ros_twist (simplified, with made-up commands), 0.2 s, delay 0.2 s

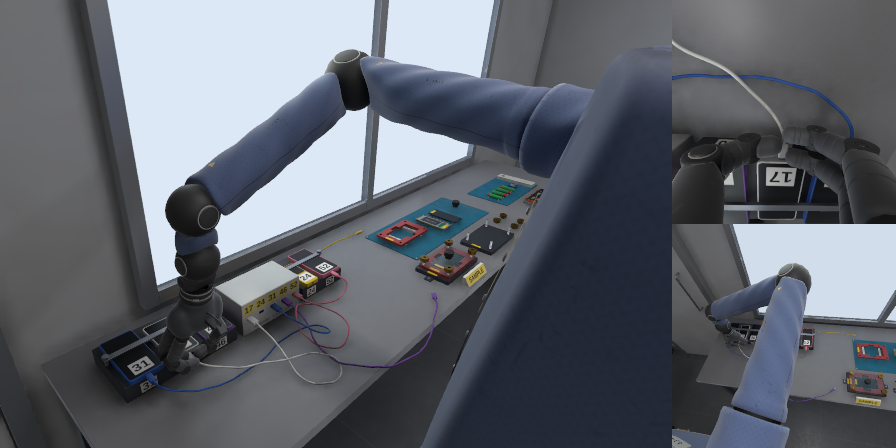R 698 115 48, 18 4 -98, -1 100 4, 1, tips 0 -14 159, 15 7 159, -15 13 161. Base. Camera 39 439 707, 59 -68 -44, -74 -67 4

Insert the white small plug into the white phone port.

twist: {linear: {x: 0.003, y: 0.002, z: -0.001}, angular: {x: 0.04, y: -0.01, z: 0.00}}
gripper: {position: 0.000}
thumb: {thumb_x: 0.000, thumb_y: 0.000, thumb_z: 0.000}
index: {index_x: 0.000, index_y: 0.000, index_z: 0.000}
middle: {middle_x: 0.000, middle_y: 0.000, middle_z: 0.000}
cmd_vel: {linear: {x: 0.000, y: 0.000}, angular: {z: 0.00}}
